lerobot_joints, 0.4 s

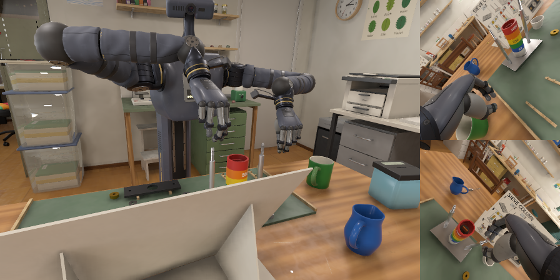R joints 113 51 -102 121 70 -77 74, 512 -179 244, -1 -2 -100, 100 -2 -1, 22, tips 15 27 125, 24 65 126, 6 64 126, -10 40 66, -21 39 60. L joints 81 55 -85 127 58 -64 47, 473 127 140, 0 0 -100, -86 52 0, 11, tips 15 -34 124, 24 -60 126, 6 -60 126, -10 -40 66, -21 -39 59. Torso joints 592. Base. Camera 977 -500 411, -79 53 -31, 55 84 2
{"right_j1.pos": 113.0, "right_j2.pos": 51.0, "right_j3.pos": -101.9, "right_j4.pos": 121.4, "right_j5.pos": 69.9, "right_j6.pos": -77.3, "right_j7.pos": 73.8, "right_grip.pos": 23, "right_thumb_x.pos": 14.7, "right_thumb_y.pos": 27.4, "right_thumb_z.pos": 124.6, "right_index_x.pos": 23.9, "right_index_y.pos": 64.7, "right_index_z.pos": 125.5, "right_middle_x.pos": 6.1, "right_middle_y.pos": 63.6, "right_middle_z.pos": 125.7, "right_ring_x.pos": -9.7, "right_ring_y.pos": 40.2, "right_ring_z.pos": 65.7, "right_little_x.pos": -21.1, "right_little_y.pos": 38.7, "right_little_z.pos": 59.6, "left_j1.pos": 80.9, "left_j2.pos": 54.6, "left_j3.pos": -85.2, "left_j4.pos": 126.6, "left_j5.pos": 58.3, "left_j6.pos": -63.5, "left_j7.pos": 46.7, "left_grip.pos": 11, "left_thumb_x.pos": 15.2, "left_thumb_y.pos": -34.2, "left_thumb_z.pos": 124.5, "left_index_x.pos": 23.7, "left_index_y.pos": -60.1, "left_index_z.pos": 125.7, "left_middle_x.pos": 6.4, "left_middle_y.pos": -60.2, "left_middle_z.pos": 125.6, "left_ring_x.pos": -9.6, "left_ring_y.pos": -40.2, "left_ring_z.pos": 66.2, "left_little_x.pos": -21.2, "left_little_y.pos": -39.4, "left_little_z.pos": 59.4, "t1.pos": 591.9, "forward.pos": 0.0, "left.pos": 0.0, "turn_left.pos": 0.0}

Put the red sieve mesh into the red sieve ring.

{"right_j1.pos": 111.8, "right_j2.pos": 75.3, "right_j3.pos": -102.6, "right_j4.pos": 128.9, "right_j5.pos": 75.3, "right_j6.pos": -65.1, "right_j7.pos": 41.7, "right_grip.pos": 9, "right_thumb_x.pos": 15.7, "right_thumb_y.pos": 34.1, "right_thumb_z.pos": 123.1, "right_index_x.pos": 23.4, "right_index_y.pos": 60.1, "right_index_z.pos": 124.6, "right_middle_x.pos": 6.0, "right_middle_y.pos": 59.5, "right_middle_z.pos": 124.1, "right_ring_x.pos": -9.7, "right_ring_y.pos": 40.2, "right_ring_z.pos": 64.8, "right_little_x.pos": -21.0, "right_little_y.pos": 39.2, "right_little_z.pos": 58.7, "left_j1.pos": 80.8, "left_j2.pos": 54.6, "left_j3.pos": -85.2, "left_j4.pos": 126.6, "left_j5.pos": 58.1, "left_j6.pos": -63.5, "left_j7.pos": 46.7, "left_grip.pos": 11, "left_thumb_x.pos": 15.2, "left_thumb_y.pos": -34.3, "left_thumb_z.pos": 124.5, "left_index_x.pos": 23.6, "left_index_y.pos": -60.2, "left_index_z.pos": 125.7, "left_middle_x.pos": 6.4, "left_middle_y.pos": -60.3, "left_middle_z.pos": 125.6, "left_ring_x.pos": -9.6, "left_ring_y.pos": -40.1, "left_ring_z.pos": 66.2, "left_little_x.pos": -21.0, "left_little_y.pos": -39.3, "left_little_z.pos": 59.4, "t1.pos": 592.9, "forward.pos": 0.1, "left.pos": 0.1, "turn_left.pos": 0.0}
